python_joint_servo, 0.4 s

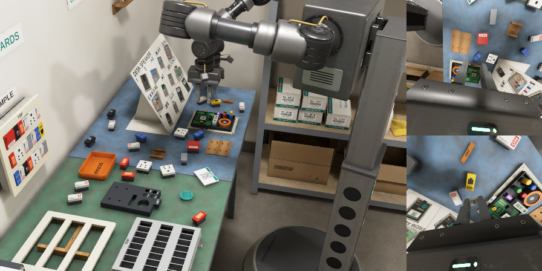R joints 87 7 -127 73 -53 8 93, 569 -133 92, 0 0 -100, -91 42 0, 19. L joints 98 19 -114 112 -68 -1 -74, 462 141 215, 1 -1 -100, 96 26 1, 29. Torso joints 883. Base. Camera -215 1427 1045, 38 -73 -56, -88 -47 2
right.servo_j([1.520, 0.130, -2.216, 1.270, -0.930, 0.134, 1.629])
right.gripper.move(0.019)
left.servo_j([1.716, 0.337, -1.981, 1.957, -1.179, -0.014, -1.284])
left.gripper.move(0.029)
torso.move(0.883)
base.move(0.000, 0.000, 0.000)

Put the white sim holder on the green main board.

right.servo_j([1.522, -0.002, -2.212, 1.251, -0.940, 0.141, 1.411])
right.gripper.move(0.000)
left.servo_j([1.887, 0.556, -1.953, 2.227, -1.241, 0.085, -1.239])
